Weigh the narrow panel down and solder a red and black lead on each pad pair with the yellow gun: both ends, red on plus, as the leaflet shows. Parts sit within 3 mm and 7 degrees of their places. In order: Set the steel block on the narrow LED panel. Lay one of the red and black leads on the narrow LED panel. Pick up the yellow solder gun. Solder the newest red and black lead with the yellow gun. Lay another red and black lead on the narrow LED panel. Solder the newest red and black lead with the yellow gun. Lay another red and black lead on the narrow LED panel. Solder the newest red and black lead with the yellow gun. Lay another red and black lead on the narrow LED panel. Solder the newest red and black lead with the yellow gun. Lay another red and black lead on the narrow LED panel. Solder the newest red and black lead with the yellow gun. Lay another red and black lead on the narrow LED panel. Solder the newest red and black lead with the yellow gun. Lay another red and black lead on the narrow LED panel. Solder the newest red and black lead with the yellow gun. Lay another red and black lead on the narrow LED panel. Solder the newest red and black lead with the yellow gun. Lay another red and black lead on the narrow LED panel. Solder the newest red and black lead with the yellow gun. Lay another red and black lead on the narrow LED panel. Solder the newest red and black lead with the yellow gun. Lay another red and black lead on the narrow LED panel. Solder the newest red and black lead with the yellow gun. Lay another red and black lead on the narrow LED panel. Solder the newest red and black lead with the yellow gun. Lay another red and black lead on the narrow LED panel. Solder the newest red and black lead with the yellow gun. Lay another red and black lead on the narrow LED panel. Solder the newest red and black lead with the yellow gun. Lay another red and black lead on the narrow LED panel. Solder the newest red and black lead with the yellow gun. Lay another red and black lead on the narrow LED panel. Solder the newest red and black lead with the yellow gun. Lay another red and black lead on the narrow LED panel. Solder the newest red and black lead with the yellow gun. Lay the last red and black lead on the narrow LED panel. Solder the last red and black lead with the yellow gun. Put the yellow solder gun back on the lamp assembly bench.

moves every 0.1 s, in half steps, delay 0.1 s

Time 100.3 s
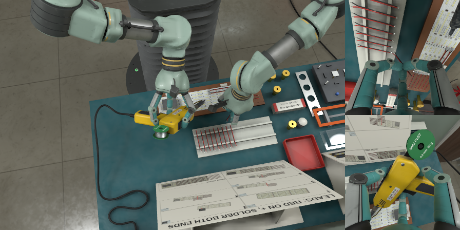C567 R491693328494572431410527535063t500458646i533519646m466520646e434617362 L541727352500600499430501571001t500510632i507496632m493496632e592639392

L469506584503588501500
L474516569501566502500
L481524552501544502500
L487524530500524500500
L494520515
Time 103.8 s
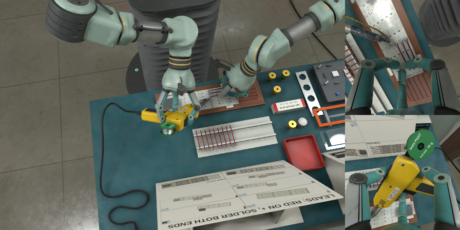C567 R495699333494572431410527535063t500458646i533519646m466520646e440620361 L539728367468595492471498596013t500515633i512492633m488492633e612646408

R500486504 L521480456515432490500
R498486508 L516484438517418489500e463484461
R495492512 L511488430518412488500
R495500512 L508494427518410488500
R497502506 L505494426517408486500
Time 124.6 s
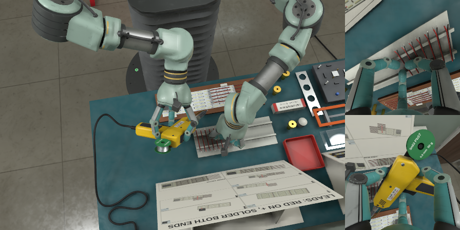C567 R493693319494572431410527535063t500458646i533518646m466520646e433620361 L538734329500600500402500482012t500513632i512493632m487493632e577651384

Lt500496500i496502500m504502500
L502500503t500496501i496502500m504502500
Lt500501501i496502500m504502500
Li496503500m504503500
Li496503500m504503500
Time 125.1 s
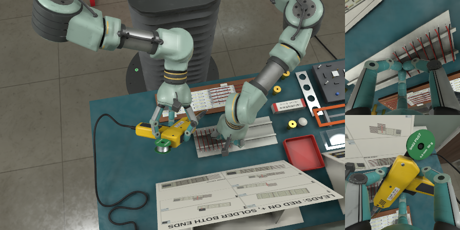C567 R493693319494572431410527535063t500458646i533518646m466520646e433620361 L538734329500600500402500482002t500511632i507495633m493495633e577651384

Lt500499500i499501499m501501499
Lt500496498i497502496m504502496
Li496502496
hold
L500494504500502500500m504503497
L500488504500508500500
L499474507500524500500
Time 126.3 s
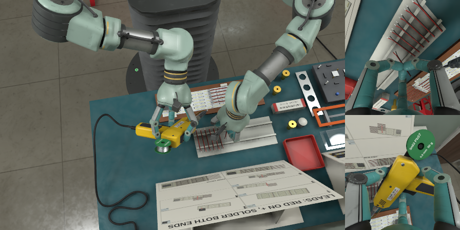C567 R493693319494572431410527535063t500458646i533518646m466520646e433620361 L538727337500600500407500537001t500510632i506496632m493496632e583644386

L496494575500606500500
L496498575500606500500
L495502574500600500500
L496508571502588499500
L497518557502566499500
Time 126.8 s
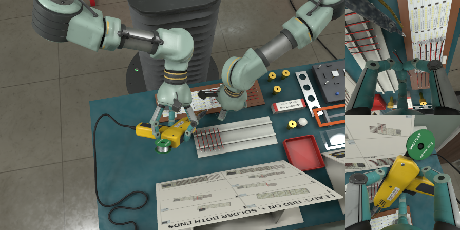C567 R493693319494572431410527535063t500458646i533518646m466520646e433620361 L537727353500600499461501592001t500510632i506496632m493496632e590639391

L497524540503544501500
L498524522501524502500
L499518510
L499514503
L499512503
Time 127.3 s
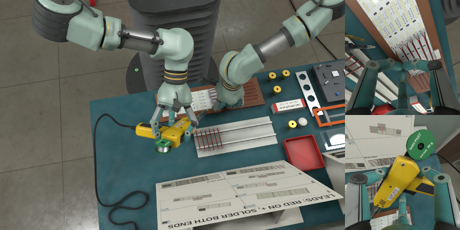C567 R493694319494572431410527535063t500458646i533518646m466520646e433620361 L537732358500600500482500598001t500510632i506496632m493496632e591641391

L499510503
L499508503
Lt500499499i498501498m502501498
Lt500502500i503498499m498499499
Lt500504500i506497500m495497500
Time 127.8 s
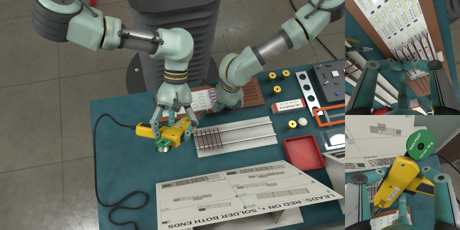C567 R493693319494572431410527535063t500458646i533518646m466520646e433620361 L537734358500600500481500598002t500510632i507496632m493496632e590642391

Lt500505501i506497501m495497501
hold
Lm497498501
R501496506 L501492502
R506498510 L501488502
R514500517 L504486503499500510500
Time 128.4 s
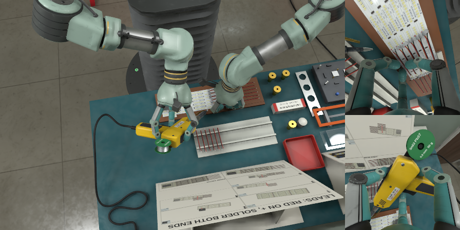C567 R493694319494572431410527535063t500458646i533518646m466520646e434620361 L537734358500600500481500598013t500515633i512493633m487493632e591642391

R519502522 L505488504495500521500
R520506523 L507488505492500534500
R519510522 L509486504491500542500
R513512516 L509488504491500542500m501500500
R508510510 L508490502493500533500
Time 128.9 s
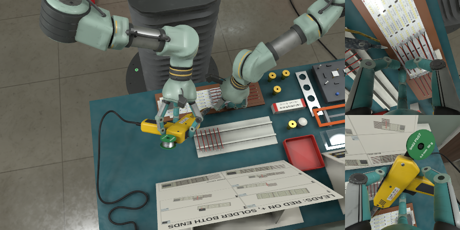C567 R497696323494572431410527535063t500458646i533518646m466520646e439621360 L538731359479598496481500598014t500515633i513493633m487492632e604647401

R500506504 L504492503495500521500
hold
hold
R497496502
hold
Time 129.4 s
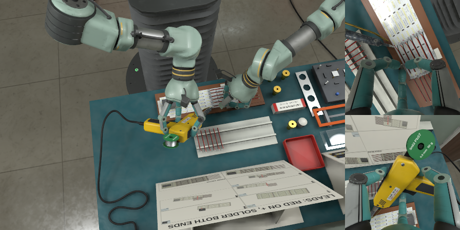C567 R498697324494572431410527535063t500458646i533518646m466520646e439622360 L538730358467594493481500598013t500515633i513493633m488492632e608649405

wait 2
R498498501
R497500502
R497504502
R497504502
R498504501
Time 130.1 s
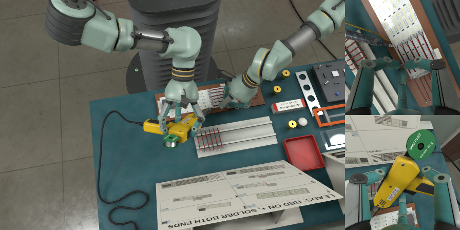C567 R497698323494572431410527535063t500458646i533518646m466520646e439623360 L538730359467594493481500598013t500515633i513493633m488492632e608649405

R497502499
R498494501
R498484505
R499484510
R496492514
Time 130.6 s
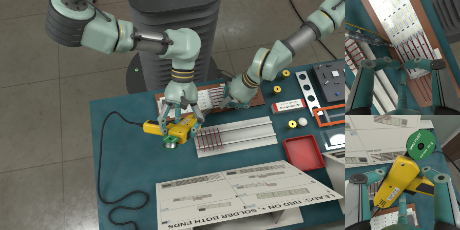C567 R497698323494572431410527535063t500458646i533518646m466520646e439622360 L538730358467594494481500598013t500515633i513493633m488492632e608649405

R497500511
R498504508
R497504504
R496504500
R498494501
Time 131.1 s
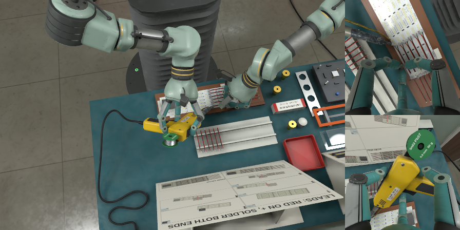C567 R497699325494572431410526535063t500458646i533519646m466520646e439623360 L538730359467594493481500598013t500515633i513493633m488492632e608649405

R498484501
R494474497
R487472489
R487480489
hold
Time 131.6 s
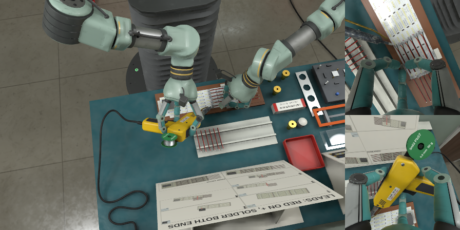C567 R496696323494572431410527535063t500458646i533518646m466520646e437621361 L538730359467594493481500598013t500515633i513493633m488492632e608649405

hold
hold
R497482506499500503500 L502494503500498500500
R492466511499502507500 L505492504502494499500
R480444518496506514500 L511484503503482498500
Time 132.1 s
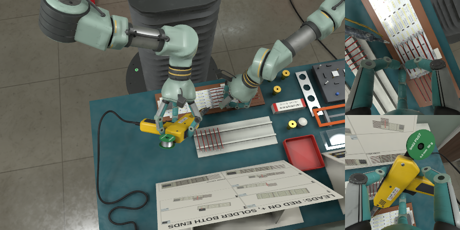C567 R495693323493572430410525535063t500458646i533518646m466520646e437619361 L539730359467594493480500598013t500515633i513493633m488492632e609649405

R467432527495510519500 L515478498507466496500
R452432533494512522500 L513476482510448494500
R442440536494512522500 L505478463513432491500
R436454538495512523500 L494484448517420489500
R435462536493512524500 L488488441518412488500
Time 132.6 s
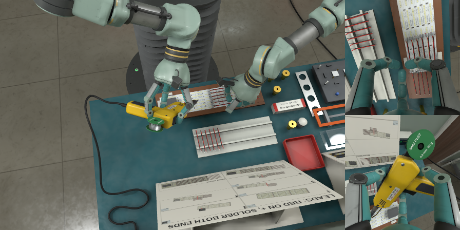C567 R485680330476566429410513542063t500458646i533518646m466520646e439605367 L541726353476596490442494581013t500515633i513493633m488492632e606646403

R438470537493512524500 L482494439520408487500
R444472535494512522500 L481494437519408485500
R456478529495510516500 L480496438517408486500
R470484521498508513500 L480498438517410486500
R483490511498504508500 L479500441517418489500
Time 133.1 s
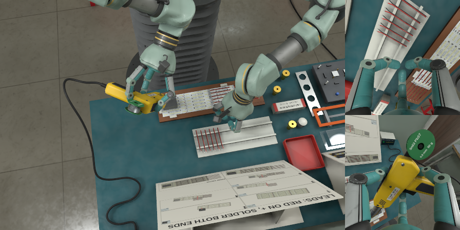C567 R473675336461558428413501548063t500458646i533518646m466520646e441597372 L538725338493600494402494521013t500515633i513493633m488492632e589645390

L477504446513430491500
R497496504 L479508459510448492500
L484512470506466494500
L489510483503482496500
L492508493
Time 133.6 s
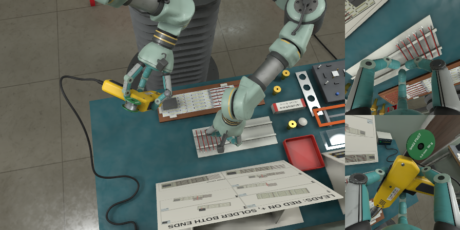C567 R472675336460557428413500549063t500458646i533518646m466520646e442596372 L534728329500600500402500482013t500515633i513493633m488492632e575648383

hold
L497502504
hold
hold
L499496503
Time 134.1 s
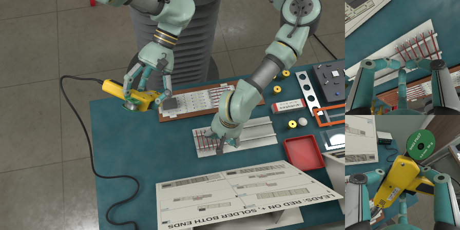C567 R472675336460557428413500549063t500458646i533518646m466520646e442596372 L533729329500600500402500481013t500515633i513493633m488492632e574649383

L499498503
L499506503
L499514503
L499518503
L499516503
L499512503
L500508504
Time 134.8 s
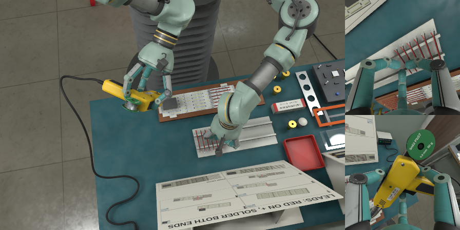C567 R472675336460557428413500549063t500458646i533518646m466520646e442596372 L533732329500600500402500481013t500515633i513493633m488492632e573651383

L502504503
L506502503
L507504505
L507504505t500496501i496502500m503502500
Lm504503500
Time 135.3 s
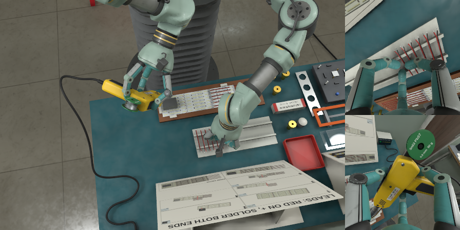C567 R472675337460557428413500549063t500458646i533518646m466520646e442596372 L534734329500600500402500481013t500514632i513493633m488492632e574652383

Lt500496501i495502500m504503500
Lt500496501i495502500m504503500
Lt500501501i495503500m504503500
Lt500501500m504503500
Lt500499499i499502498m501502498
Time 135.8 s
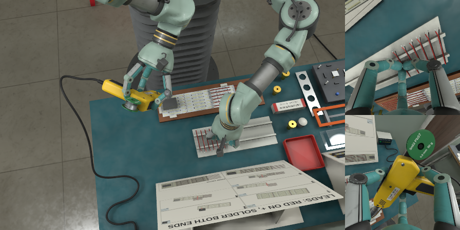C567 R472675337460557428413500549063t500458646i533518646m466520646e442596372 L534734329500600500402500481002t500510633i506495634m493495633e574652383

Lt500495498i496503496m504502496
L499500503t500495498m504503496
L501492502500504500500
L500484504500508500500t500496498m504503497
L494472517500524500500
L484462534500544500500
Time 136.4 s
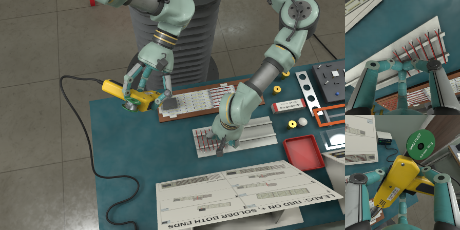C567 R472675336460557428413500549063t500458646i533518646m466520646e442596372 L534732329500600500401500485000t500509632i506496633m493496632e575650383

L470464558500568500500
L459472575500588500500
L451484589500600500500
L448490593500606500500
L448496595500606500500
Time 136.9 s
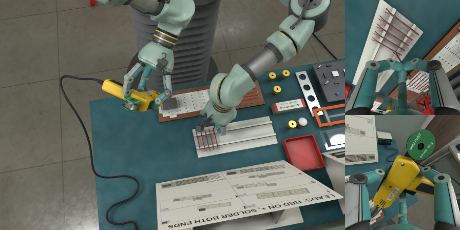C567 R472675337460557428413500549063t500458646i533518646m466520646e442596372 L526727343500600500410500544000t500509632i506496633m493496632e579643385

L448500595500606500500
R504500503 L449502594500598500500
R507504505 L452506591502588499500
R513510507 L458514576502566499500
R517512506 L467522560502544499500
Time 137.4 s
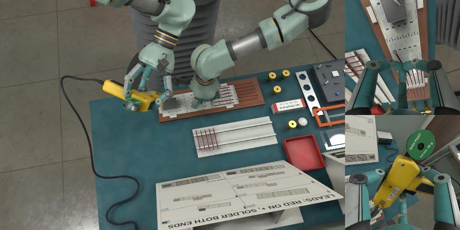C567 R473676337460557428413500549063t500458646i533518646m466520646e443597371 L515728364500600499467501594000t500509632i506496633m493496632e575639383

R517512506 L481524536501522502500
R514508504 L491520516501510502500
R507504505 L498512505
hold
hold
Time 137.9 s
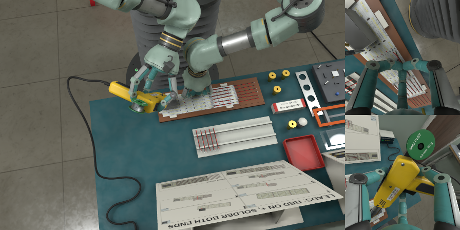C567 R476678337460557428413500549063t500458646i533518646m466520646e447599371 L512732370500600500482500598000t500509632i506496633m493496632e573642383

L499498503
hold
hold
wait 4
L501502502500496500500
L503508501500492500500
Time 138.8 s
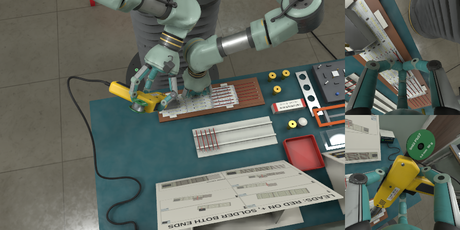C567 R476678337460557428413500549063t500458646i533518646m466520646e447599371 L512733370500600500481500598000t500509632i506496633m493496632e573642383

L503510501
L503508501
L501504502
hold
hold
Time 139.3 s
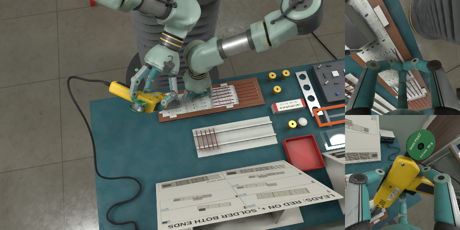C567 R476678337460557428413500549063t500458646i533518646m466520646e447599371 L512734370500600500478500598000t500509632i506496633m493496632e573644383

Li496502497
R501496502 Lt500501499i500500498m500500498
Lt500504500i505497500m496498500
Lt500505500i506496500m495497500
Lt500505501i506496501m494497501
Lt500504501i505497501
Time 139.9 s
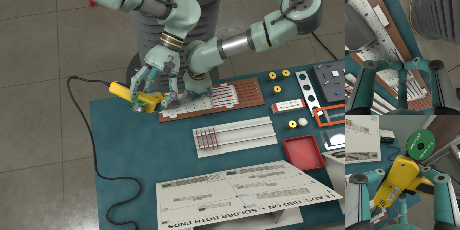C567 R476678337460557428413500549063t500458646i533518646m466520646e447599371 L512735370500600500478500598009t500513632i511494632m489494631e573644383

L499496503t500504502i504498502m496498502
L499490503
R503498505 L502488503498500505500t500501501
R505500509 L504486503495502516500t500499499i500500501m500500501
R513506516 L506486503492502527500t500498499i499501499m501501499
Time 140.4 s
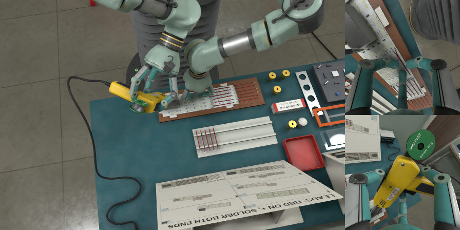C567 R476679337460557428413500549063t500458646i533518646m466520646e447600371 L512733370496600499478500598017t500516633i514492633m486492633e576643384

R520512523 L509484504491504537500i498501499
R526518527 L509484504491504542500m501501499
R524522528 L508484502492504539500
R519524522 L506488503495502528500m501500500
R510520515 L501492502497502515500
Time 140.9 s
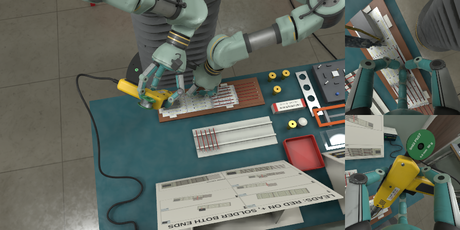C567 R481684342460557428413500549063t500458646i533518646m466520646e455603370 L513730370469595494481500598014t500515633i513493633m487493632e594650393

R504512507
hold
R497500504
hold
hold
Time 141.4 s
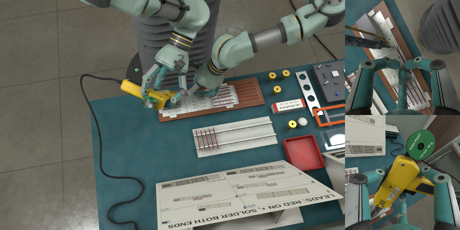C567 R482686343460557428413500549063t500458646i533518646m466520646e456605369 L513730370466594494481500598013t500515633i513493633m487493632e595650394

hold
R498498501
R498500501
R498502501
R499504503 L499496503
R498504501 L504494503500498500500
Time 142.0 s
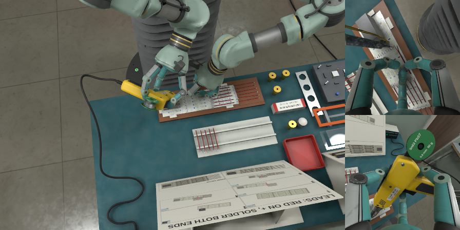C567 R482687343460557428413500549063t500458646i533518646m466520646e457605369 L513730370466594494481500598013t500515633i513493633m487493632e595650394

R496502500 L508490502500494500500
R497494502 L518482499503482498500
R499486507 L525476491506466494500
R500486512 L531476469511448491500
R499492514 L532482450515432490500
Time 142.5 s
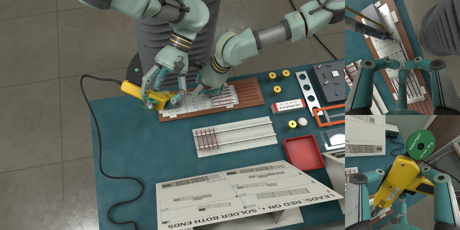C567 R482686343460557428413500549063t500458646i533518646m466520646e457605369 L518727367470595491463497593013t500515633i513493633m487493632e598648395

R497500511 L531488432517418489500
R497504506 L528490423518412488500
R497506502 L526492419518410488500
R496502500 L523494418517408486500
R498494501 L523496418517408486500
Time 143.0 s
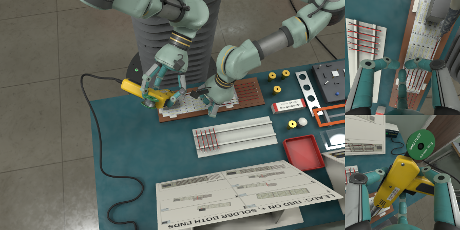C567 R482688344460557428413500549063t500458646i533518646m466520646e457606369 L525725350486599491413492548013t500515633i513493633m487493632e591647391

R500482504 L521498418517410486500
R499470503 L520500420517420489500
R496460500 L517502424513432491500
R488448491 L514506438510448492500
R480442481 L508510452506464494500
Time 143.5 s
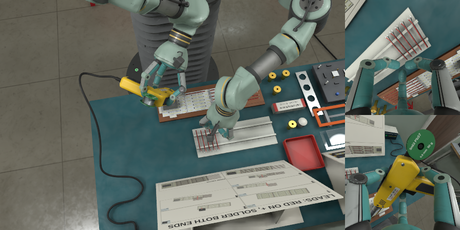C567 R481682343460557428413500549063t500458646i533518646m466520646e454601371 L530726332498600499401498489013t500515633i513493633m487493632e576648384

R470448466 L501512472503482496500
R462462457 L495510487
R463478459 L495506498
R470488466
R483494482
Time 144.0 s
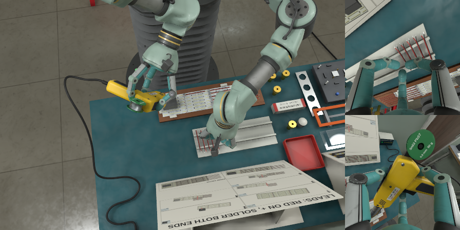C567 R474674334460557429413500549063t500458646i533518646m466520646e443596372 L529729328500600500402500481013t500515633i513493633m487493632e571650382

hold
hold
hold
hold
L499506503
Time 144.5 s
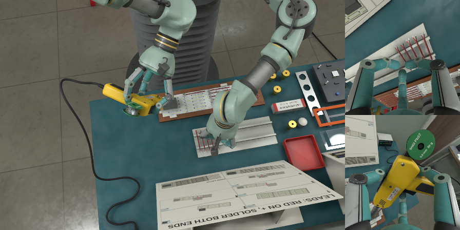C567 R473674333460557428413500549063t500458646i533518646m466520646e442597372 L530729328500600500402500482013t500515633i513493633m487493632e571650382

L499516503
L499520503
L501516502
L499512503
L500508504
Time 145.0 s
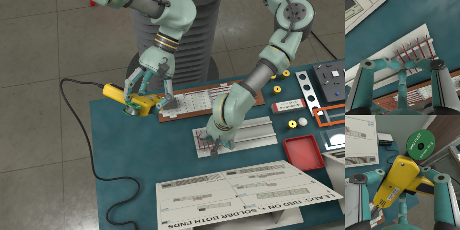C567 R473674333460557428413500549063t500458646i533518646m466520646e442597372 L530733328500600500402500482013t500515633i513493633m487493632e571653382

L503504505
L506502503
L506502503
L506502503t500496500i497502500m503502500
Li496503500m504502500
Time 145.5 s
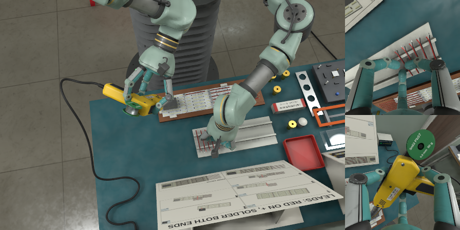C567 R473674333460557428413500549063t500458646i533518646m466520646e442597372 L531734328500600500402500482012t500513632i512493632m488493632e571653382

Lt500496501i496503500m504502500
Lt500496501i496502500m504503500
Lt500501500i496502500m504503500
Li496503500m504503500
Lt500499499i499501499m501501499
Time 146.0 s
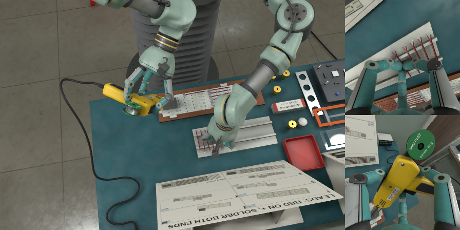C567 R473674333460557428413500549063t500458646i533518646m466520646e442597372 L531734328500600500402500482002t500511633i507496633m493496633e572653382

Lt500496498i497502497m503502497
Lt500494498i496502496m504502496
L500492504499502498500
L498484505499508498500
L494472515500524500500
L488462527500544500500
L476464552500568500500
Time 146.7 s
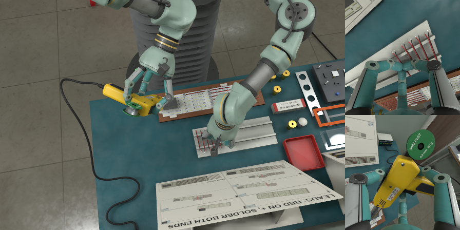C567 R473675333460557428413500549063t500458646i533518646m466520646e442597372 L530731329500600500400500491000t500509632i506496632m493495632e573650382

L465472574500588500500
L459482587500600500500
L458490589500604500500
L456496590502606499500
L456498590502606499500
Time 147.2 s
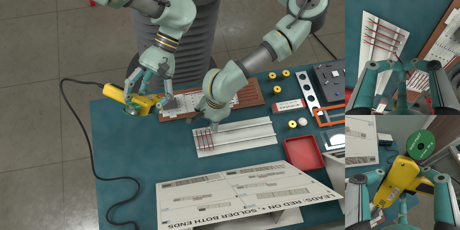C567 R473674333460557428413500549063t500458646i533518646m466520646e442597372 L522727346500600499419501558000t500509632i506496632m493495632e577643384

L456502590502600499500
L459508587503588501500
L465516572501566502500
L474522556501544502500
L486524533500524500500
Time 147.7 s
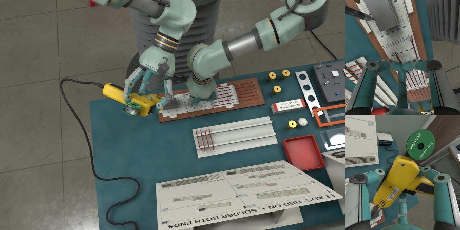C567 R473674333460557428413500549063t500458646i533518646m466520646e442597372 L513729364500600500474500597000t500509632i506496632m493495632e574641383

L494522515
L498518505
L499514503
L501510502
L501506502
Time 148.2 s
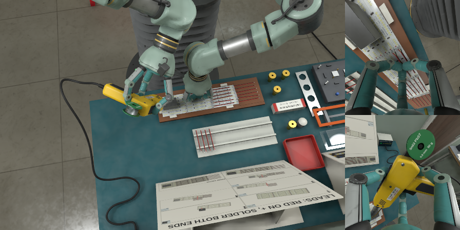C567 R473674333460557428413500549063t500458646i533518646m466520646e442597372 L512734367500600500481500598000t500509632i506496632m493495632e573644383

Lt500499499i499501498m501502498
L499500503t500503500i503499500m497499500
Lt500506501i506497501m494498501
Lt500506501i506497501
Lt500506502m495498501
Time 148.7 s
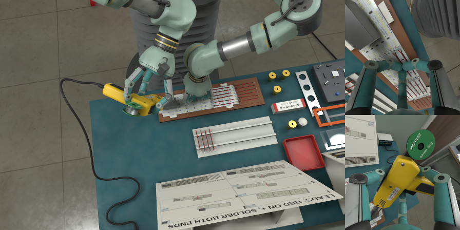C567 R473674333460557428413500549063t500458646i533518646m466520646e442597372 L512735367500600500481500598006t500511631i509494632m490495632e573644383

Lt500505502i503499501m497498501
Lt500505503m497498501
R502498503
R507502508 L500496504t500504503
R514508513 L502490503501500502500t500504503m499499500
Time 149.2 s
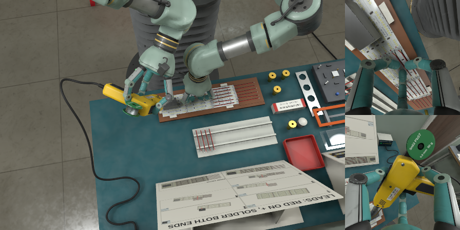C567 R473675334460557428413500549063t500458646i533518646m466520646e442597372 L512734367500600500481500598014t500514632i513493633m486492633e573644382

R525518520 L504488503499500510500m500499500
R535528526 L505486502495500521500m501500500
R539534529 L508486502492500534500t500498500m501501500
R539538529 L511484503491500542500t500497499
R529532523 L513484502491500542500
